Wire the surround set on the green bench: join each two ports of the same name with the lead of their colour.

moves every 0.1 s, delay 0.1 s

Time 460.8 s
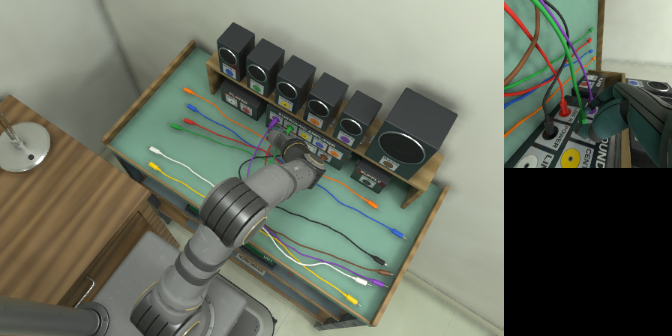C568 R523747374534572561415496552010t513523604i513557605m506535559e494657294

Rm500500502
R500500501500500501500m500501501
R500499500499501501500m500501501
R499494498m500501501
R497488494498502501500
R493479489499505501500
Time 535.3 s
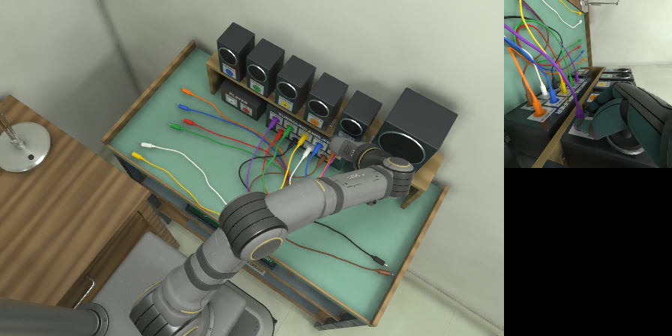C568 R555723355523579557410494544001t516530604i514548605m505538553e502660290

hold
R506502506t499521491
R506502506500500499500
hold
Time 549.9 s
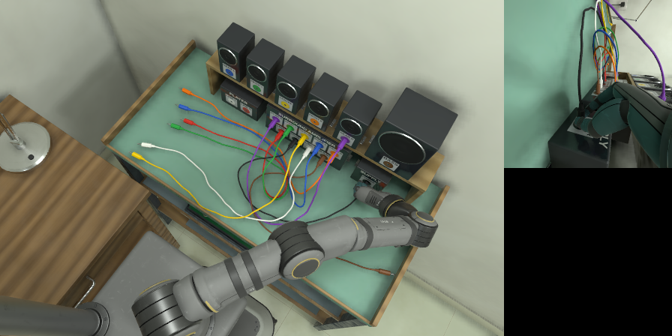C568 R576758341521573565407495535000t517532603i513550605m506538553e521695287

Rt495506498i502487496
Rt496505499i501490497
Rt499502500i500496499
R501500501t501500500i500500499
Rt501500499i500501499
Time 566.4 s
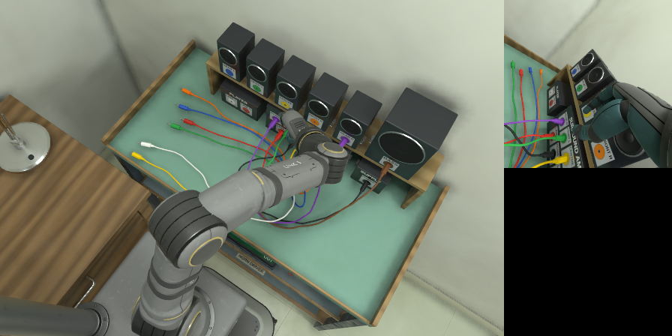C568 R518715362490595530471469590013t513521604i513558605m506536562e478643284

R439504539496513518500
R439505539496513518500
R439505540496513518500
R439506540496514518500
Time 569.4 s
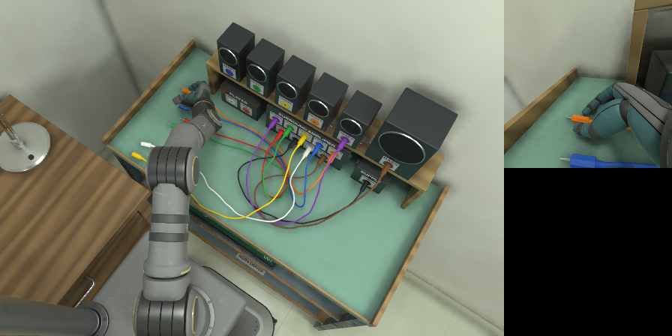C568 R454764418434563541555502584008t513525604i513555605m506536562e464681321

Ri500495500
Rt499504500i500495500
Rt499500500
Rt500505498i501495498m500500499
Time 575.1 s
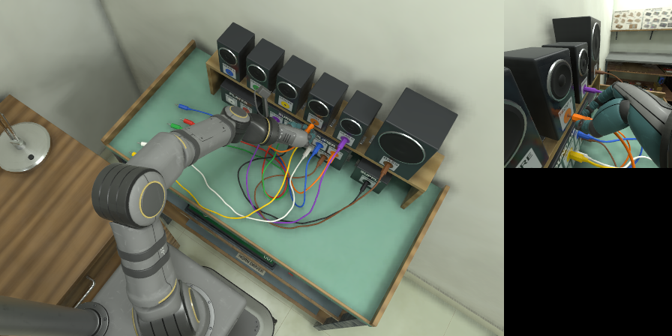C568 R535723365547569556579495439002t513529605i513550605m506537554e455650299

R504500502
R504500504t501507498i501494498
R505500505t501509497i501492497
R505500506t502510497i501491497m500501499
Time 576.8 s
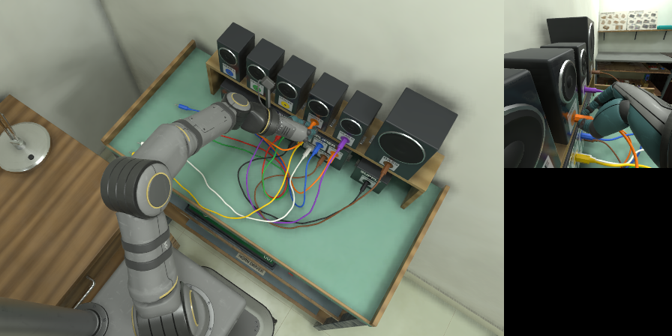C568 R536723367554568549571495430000t511533603i513550605m506538553e456655305

R505501511500507501500
Rt508519491i505475488
Rt506520491
hold
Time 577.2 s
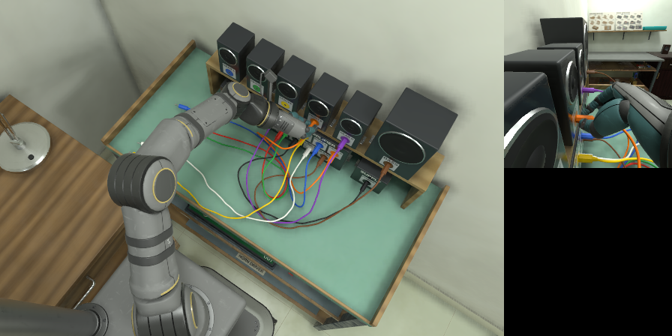C568 R536723368558569543563495422000t509534602i513551606m506538553e458658307

hold
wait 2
R502502504
R501502502e495501500
R500501499
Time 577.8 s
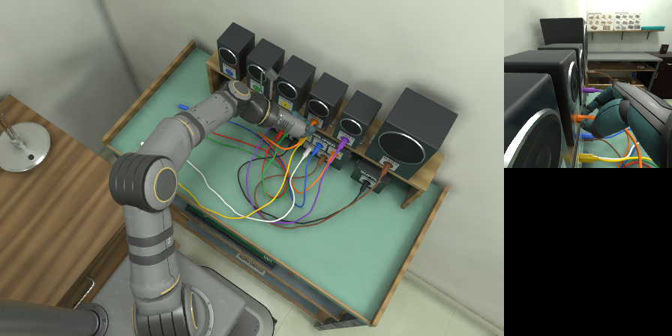C568 R536723369559569542562495422000t508535602i513552606m506538553e458658308

R499500498
R499500498
hold
hold
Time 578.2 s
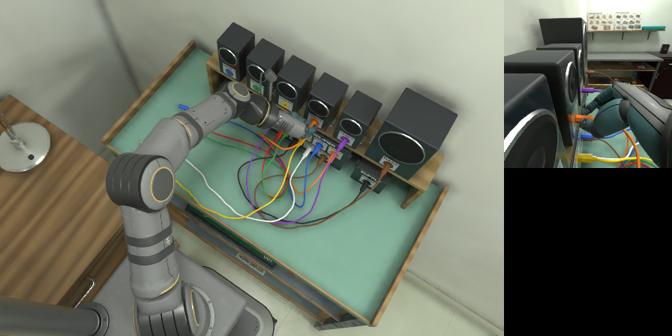C568 R536723368558569543563495422000t509534602i513551606m506538553e456658307

hold
R500500500t504515494i503480492
R501500500500499500500t502505498i501493498
R501499500500494500500t500499500i499501500
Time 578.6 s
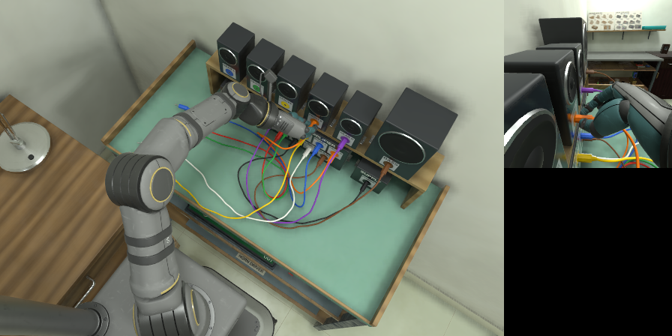C568 R536723368558569543563495423000t509534602i518549606m506538553e456657307

R502499499500488500500t500498500i495505500
R501499498500486500500t500497500i498504500
R500496496500487500500t500497500i499504500
R498488493500486500500t500493501i498506500m500500501
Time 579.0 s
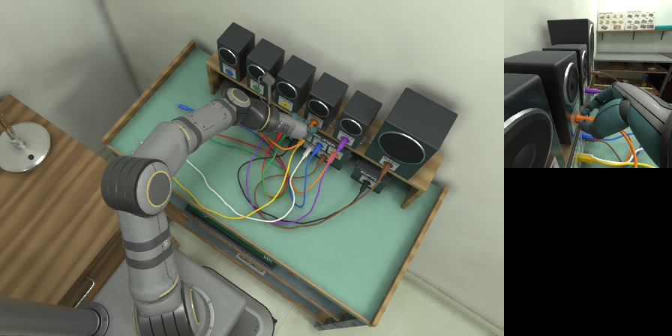C568 R536722368554569548570495429000t509533602i514552605m506538553e456655304

R495481489500484500500t502491502i499506500m500499504
R489475485501482501500t503492502i499503500m500500505
R481475482501482501500t503494501m500500505
R467482486501480502500m499500505
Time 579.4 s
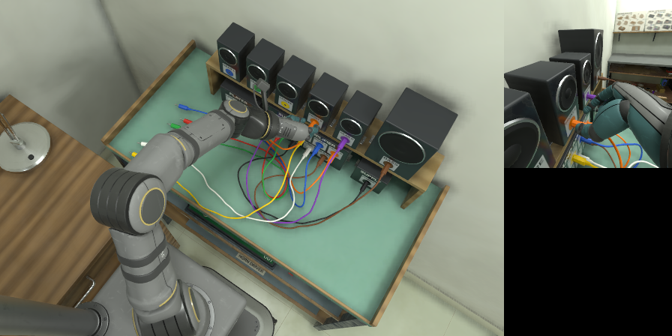C568 R533716365544568558582495443011t511524604i513558605m506538557e455648296

R453491491500477502500m499499503
R441500496500475502500m500499503
R435505499501474502500m500499502
R433508501501474502500
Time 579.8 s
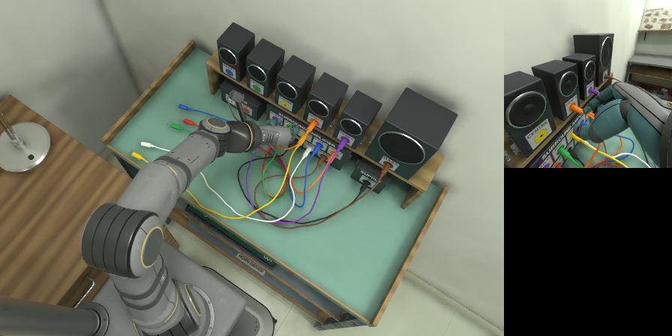C568 R518713363527569567594497465013t512522604i513558606m505537561e458640279

R432509502501474502500m500500501
R432510502501474502500
R432512502501474502500
R433514502501474502500
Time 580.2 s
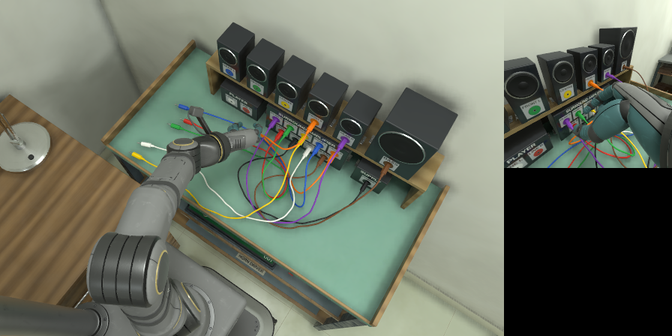C568 R495716363506568573600499493013t512522604i513558606m505536562e461637269

R434517502501473502500
R436520503501473502500
R438524504501473502500
R439527506501474502500
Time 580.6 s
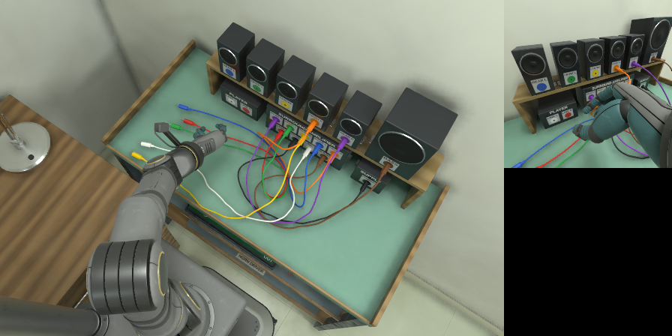C568 R474721364484567572598500522013t512522604i513558606m505536562e461637267

R441530506501474502500
R441534504501474502500e470509527
R441537501500474502500
R440538500500473502500
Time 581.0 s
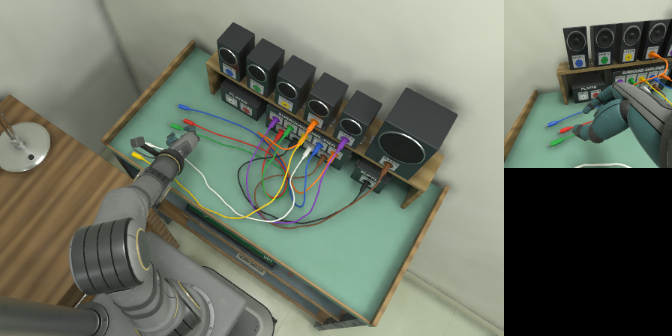C568 R454731366463566566588501548013t512522604i513558606m505536562e455639274

R440538500500473502500
R441539501501473503500
R444540502501474503500
R455540502501476503500
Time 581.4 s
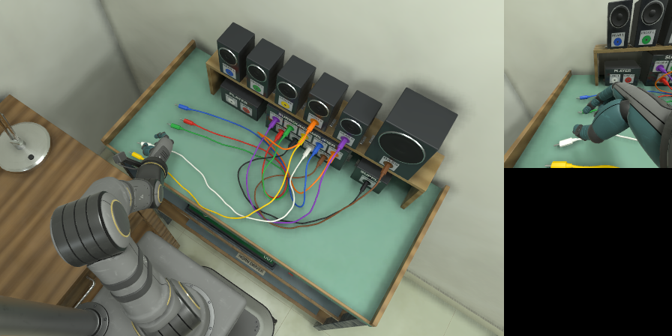C568 R436742366447565555573501569013t512522604i513558606m505536562e445644284

R468538502500480502500
R483530502500485502500
R493522501500489501500
R498513501e496512512
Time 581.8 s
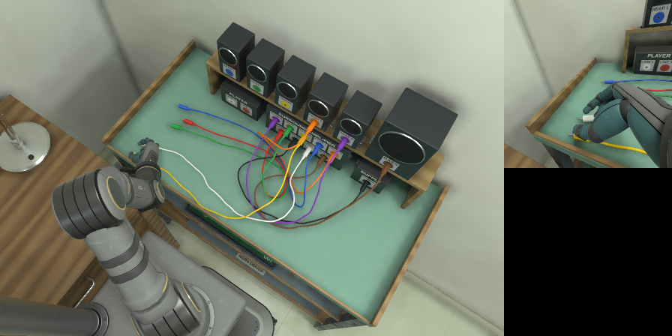C568 R423755366434564540554503584013t512522604i513558606m505536562e439653296

hold
R501502500
hold
hold
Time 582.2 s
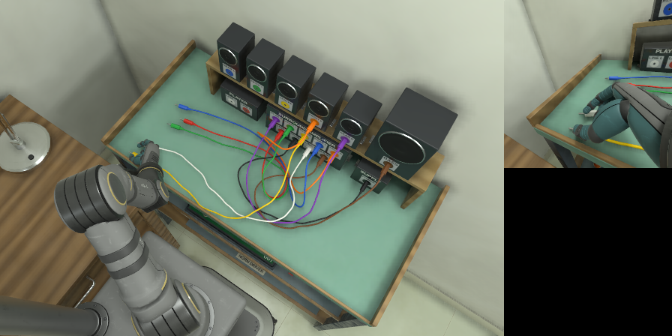C568 R423757366432563537550503586013t512522604i513558606m505536562e438656299

hold
hold
hold
R502499500
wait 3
R501503499500501500500
R501508499
R501512499
R501515500500501500500
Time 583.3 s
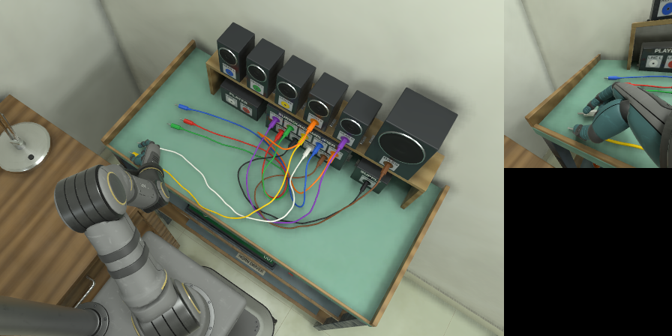C568 R423758366432563538551503586013t512522604i513558606m505536562e438656299

R503513502
R504511504
R505509505
R504509504
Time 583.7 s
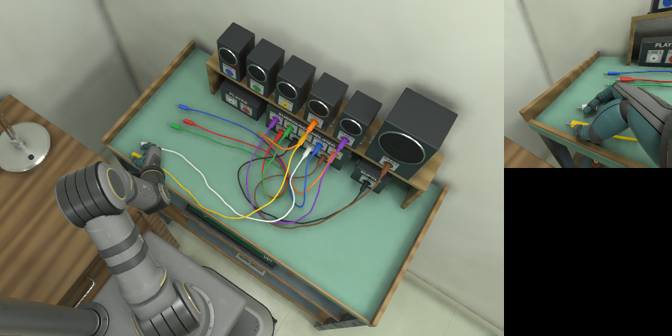C568 R423762367433563538551503586013t512522604i513558606m505536562e437660302

hold
R502504501
hold
hold
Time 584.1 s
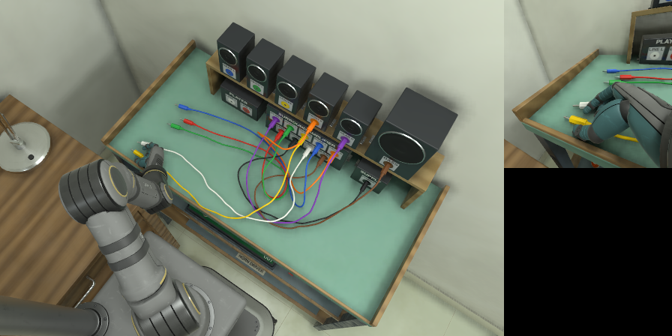C568 R424765368433563538552503586013t513521604i513557605m505536562e437662304

hold
R498500498500505501500t500504500i500495500
R496501496500510501500
R496501495500510500500
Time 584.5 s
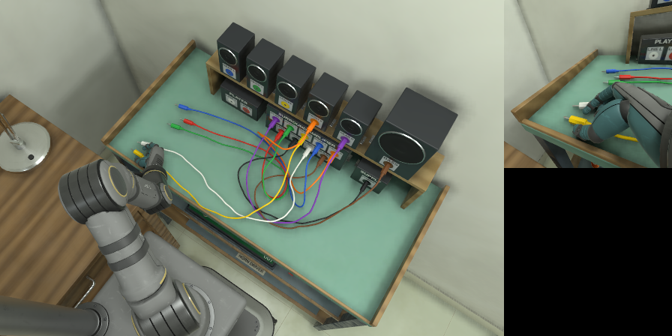C568 R424765368434563540554502584011t513523604i513556606m505536562e436662304

Rt500503501i500494500
R499500498t500503501i500495500
Rt500503500i500494500
Rt499505500i500493500
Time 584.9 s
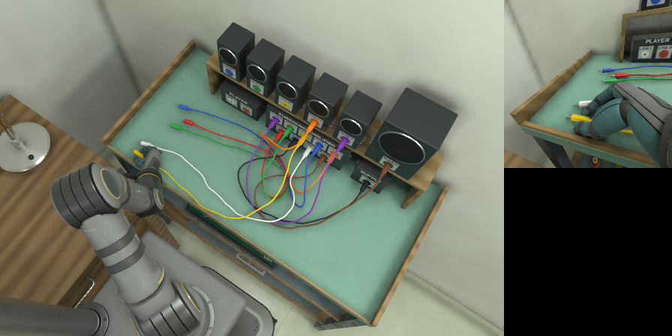C568 R423765367437563545560502580004t513527605i513550606m505536562e434662302

Rt499504499i500496499
Rt500509497i501492496m500500499
Rt501514495i502487494m500500497
Rt502515494i503486493
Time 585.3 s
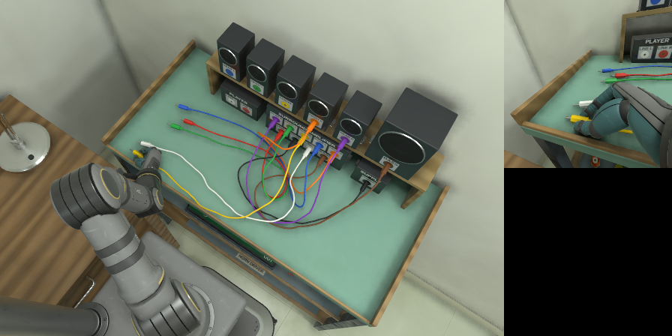C568 R423765367437563545560502580002t513528605i513548606m505537562e434662302

Rt502516495i503485494m500500497
Rt501515495m500500497
R501496499500502500500t500511497i501489496
R502491499500504500500t500507498i500492497m500500497
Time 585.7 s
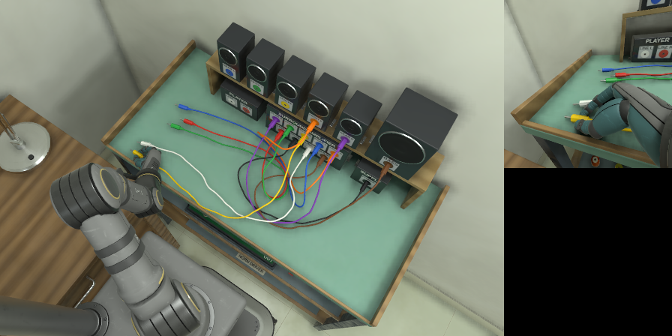C568 R423765367437563545560502580001t513529604i515548606m505537558e434662302

R506482499500508500500
R512474498499513500500m500500498e501479478
R523467496499518499500i501492498m500501498
R532464494499521499500
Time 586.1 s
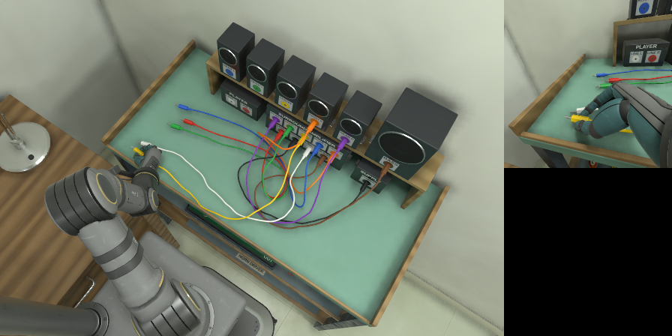C568 R425759367442564551567502574002t512528605i514548606m505537555e434658299

R539462493499524499500t502509498
R542461493499525499500t502510497i501490496
R543461493499525499500t502512497i501488496m500500499
R543461493499525498500t502513496i502487495
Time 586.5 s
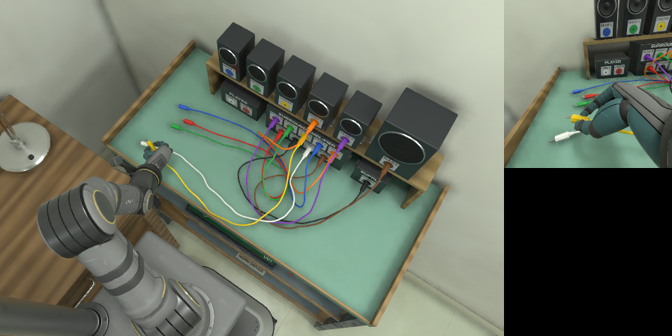C568 R436749366455565562582502558002t513528605i514548606m505538554e438649288

R544461493499525498500t502514496i503486495
R543461494499526499500t502515495i503485494m500500499
R544463494499526499500
R545465495498526499500
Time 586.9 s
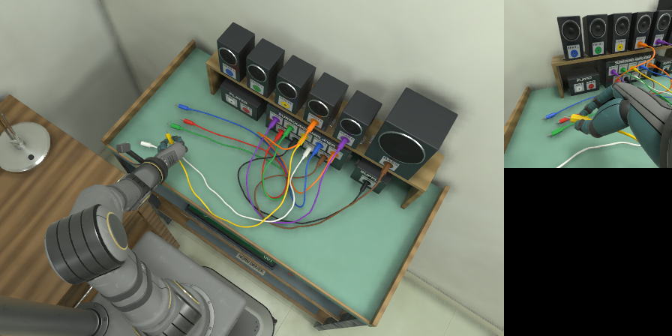C568 R452735364477566572595501530001t513529605i515548606m505538553e445642278

R547468496498525499500i501485494
R548471497498525499500
R550475499498526499500t503513496i501487495
R551479500498526498500t502509498i500491497
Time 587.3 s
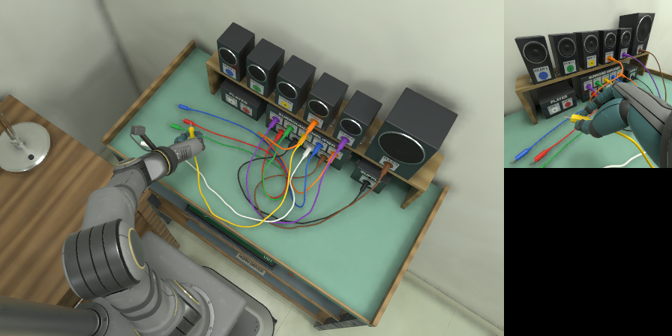C568 R467725362498567574600500503001t513529605i514548606m505538553e453639273

R553483502499526498500t502507498i500493498m500500501
R554486504499525498500t502508498
R556489505499525498500
R557491507499525498500t501508498i501492497m500500501
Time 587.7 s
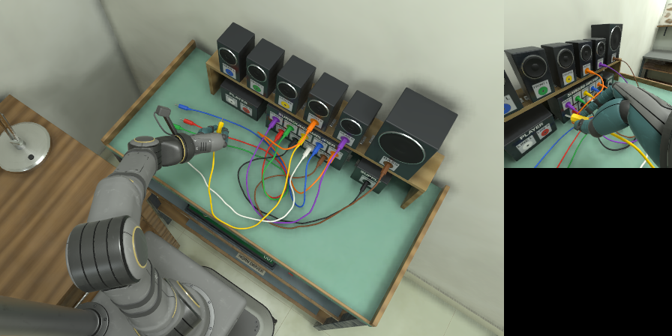C568 R484719363519568570597498475002t514528605i513549606m506538553e453639275

R558492507499525498500e487513530
R557494508499525499500
R552499511499521499500
R546506515500517499500
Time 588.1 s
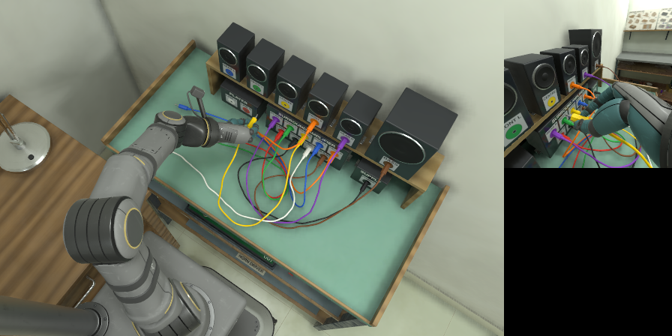C568 R502717365539569561586496450002t514528605i513548606m506538554e450642283

R535513518500510499500t500509497i501491497
R526517520t500510497i502490497
R518515518500502500500t500509497i501491497m500500499
R513510515t500508498i501492498
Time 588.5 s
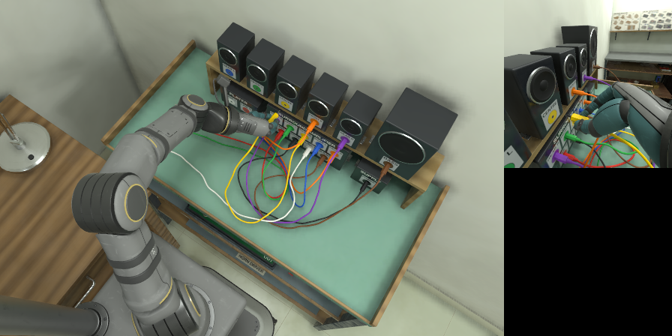C568 R514721371546569556580495440002t514528605i513548606m506538554e449649295

R508505510m500500501
R505502505m500500501
hold
hold
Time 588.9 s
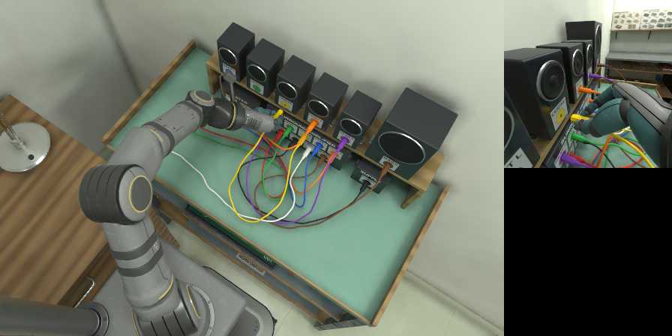C568 R516723374547569556579495440002t513528605i513549606m506538554e449652300

hold
R501500502
R501500503
R502500505
R503500505
